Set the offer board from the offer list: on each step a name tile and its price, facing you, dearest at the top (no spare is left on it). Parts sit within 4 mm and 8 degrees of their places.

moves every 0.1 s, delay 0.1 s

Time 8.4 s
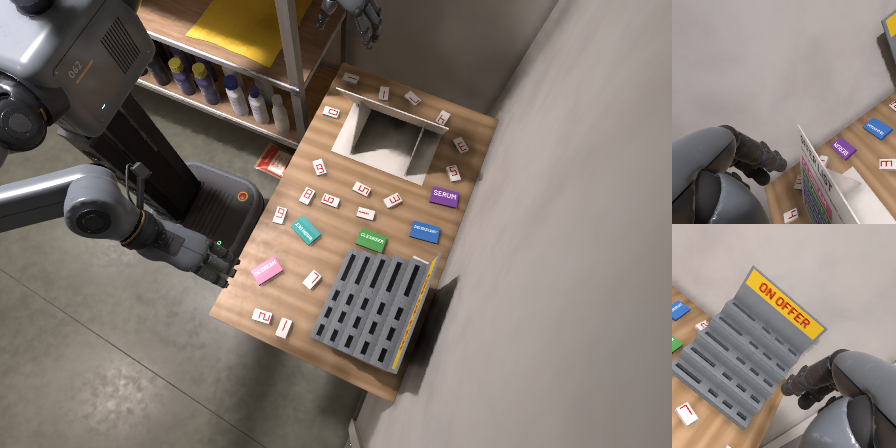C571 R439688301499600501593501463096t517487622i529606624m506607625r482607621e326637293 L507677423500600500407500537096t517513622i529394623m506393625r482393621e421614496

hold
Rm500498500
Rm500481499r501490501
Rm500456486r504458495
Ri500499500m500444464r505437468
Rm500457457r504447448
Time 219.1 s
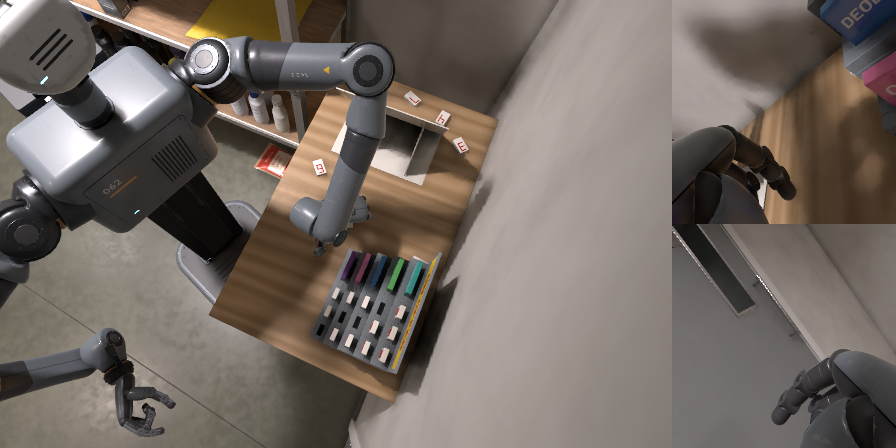C571 R403757222594521472474487404023t516519623i526574625m506544575r487540567e334675242 L515760347499593536402506484024t517482623i526426625m506457574r487460565e516652381

L516457489509502523500
L510463486507499526500
L503470484506496528500
L496476482504493529500
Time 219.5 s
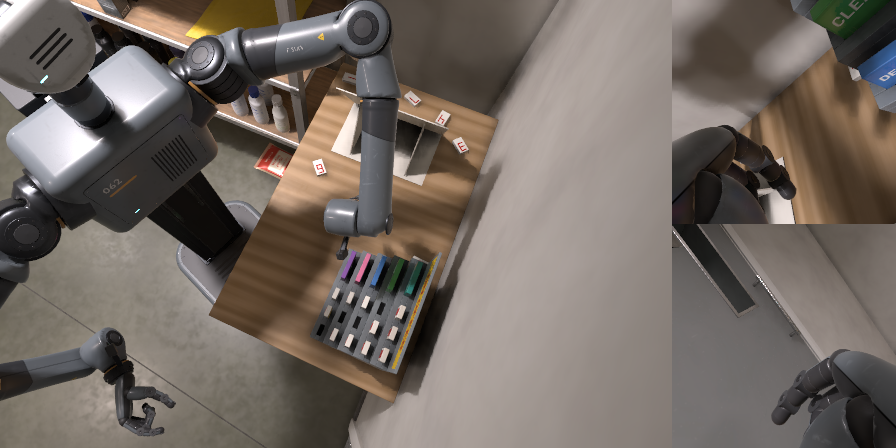C571 R403757222594521472474487404023t516519623i526574625m506544575r487540567e334675242 L521741343472584547404476485025t517482623i526425625m506456574r487460566e514643390

L490481482502490529500
L486483482501488528500
L484484481500486527500
L483484480498484526500
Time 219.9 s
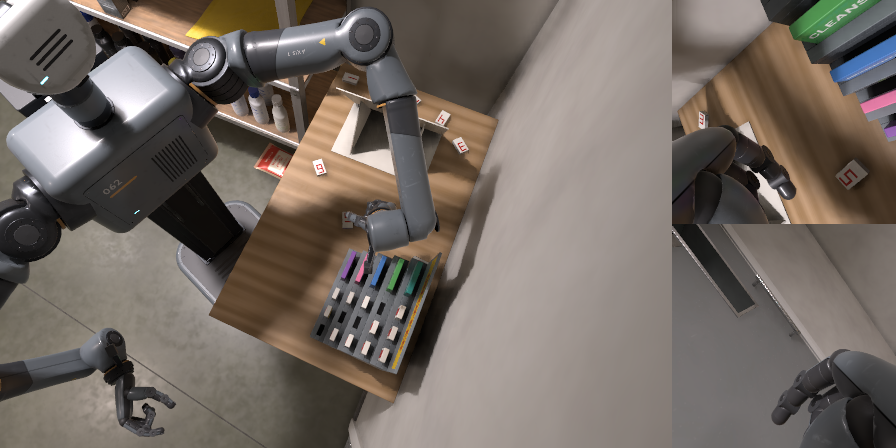C571 R403757222594521472474487404023t516519623i526574625m506544575r487540567e334675242 L516731335435563543424441472025t517482623i526425625m506456574r487460566e515646387

L484484480497482525500
L484484480497481524500
L486483480496480522500e502512501
L487483480496479521500e501510506
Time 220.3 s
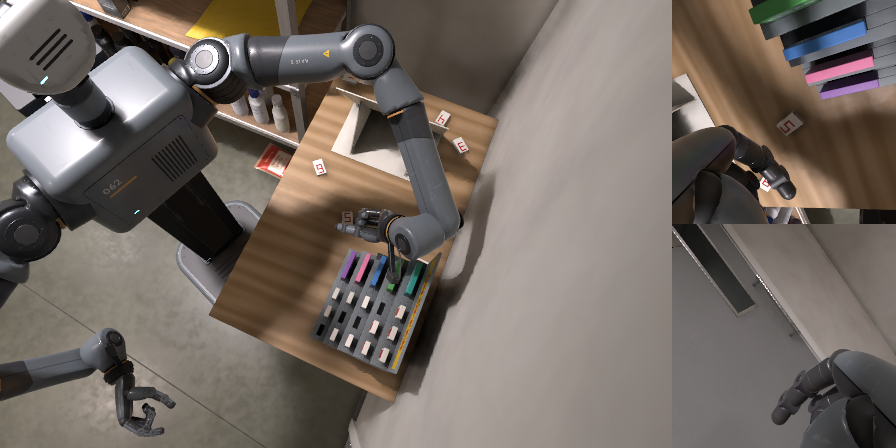C571 R403757222594521472474487404023t516519623i526574625m506544575r487540567e334675242 L508723325408534521460417460025t517482623i526425625m506456574r487460566e516652385

L488482479495477520500
L490482480495476519500
L493481480495475517500
L495481480496474516500
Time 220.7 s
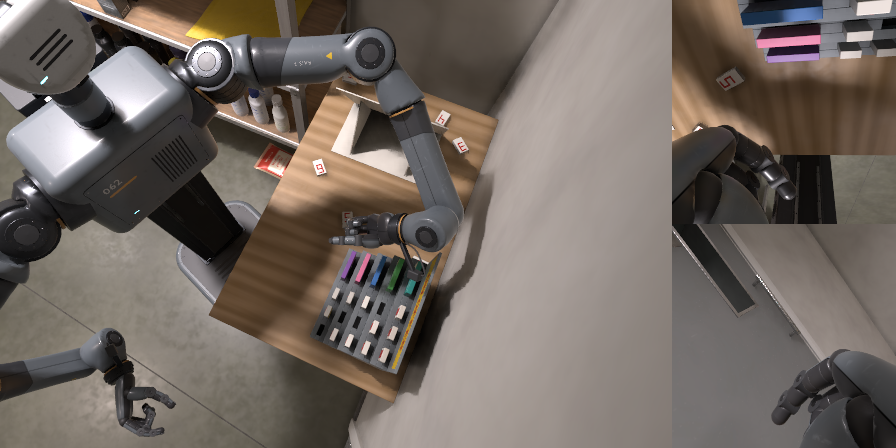C571 R403757222594521472474487404023t516519623i526574625m506544575r487540567e334675242 L503714315401506488499408460025t517482623i526425625m506456574r487460566e517657389

L498481481496473515500
L501481482496472513500
L504482483497470512500e493494530
L507484484498470511500
